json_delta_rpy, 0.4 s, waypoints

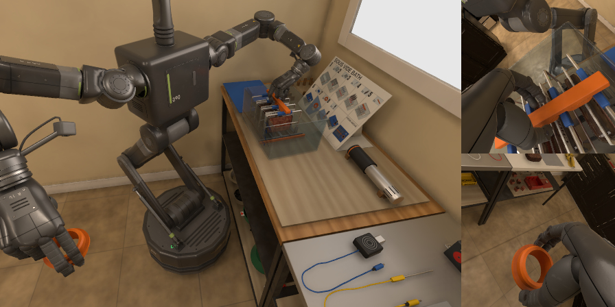R 350 -550 296, 0 0 -100, 98 -18 0, 67, tips 15 6 124, 24 88 125, 6 88 126, -10 43 56, -22 42 51. L 266 385 168, -1 0 -100, 56 83 -1, 34, tips 15 -22 125, 24 -72 126, 7 -72 126, -10 -40 66, -22 -39 60. Base. Camera 705 -554 719, -44 61 -66, 79 62 4

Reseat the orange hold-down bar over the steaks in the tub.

{"right": {"position": {"x": -0.2, "y": -0.2, "z": 0.1}, "grip": 0.55, "thumb": {"thumb_x": 0.3, "thumb_y": 16.0, "thumb_z": -0.9}, "index": {"index_x": -1.2, "index_y": -7.4, "index_z": 0.1}, "middle": {"middle_x": 0.1, "middle_y": -7.9, "middle_z": -0.7}, "ring": {"ring_x": -0.1, "ring_y": 0.3, "ring_z": -0.2}, "little": {"little_x": 0.6, "little_y": -0.8, "little_z": 0.6}}, "left": {"position": {"x": 0.8, "y": 0.3, "z": -2.1}, "rotation": {"roll": 0.0, "pitch": -0.1, "yaw": 0.0}, "grip": 0.25, "thumb": {"thumb_x": 0.0, "thumb_y": -6.0, "thumb_z": 0.0}, "index": {"index_x": 0.0, "index_y": 6.0, "index_z": 0.0}, "middle": {"middle_x": 0.0, "middle_y": 6.0, "middle_z": 0.0}, "ring": {"ring_x": 0.0, "ring_y": 0.2, "ring_z": -0.8}, "little": {"little_x": 0.3, "little_y": 0.1, "little_z": 0.0}}}
